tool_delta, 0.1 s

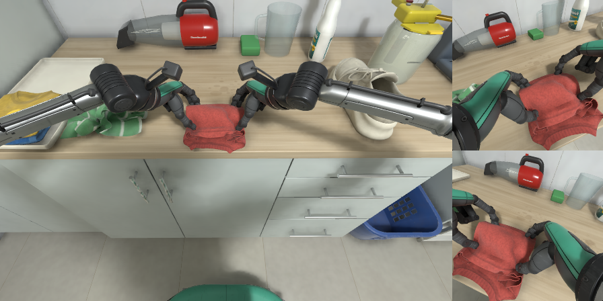R 32 391 414, -45 89 1, -4 -3 100, 70, tips 15 6 125, 24 88 125, 6 93 125, -10 41 59, -21 40 54. L -85 390 412, 46 89 2, -2 3 -100, 57, tips 15 -12 124, 24 -82 125, 7 -87 125, -10 -41 59, -21 -41 54. Base. Head 0 46. Camera 1295, 0 80 61, 100 0 0

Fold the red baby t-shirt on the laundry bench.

R499499501500500500501t500499499i500500500m500499500r500499503l500499503 L500500501500500500498t500501501i500502500m500502500r499500503l500501502
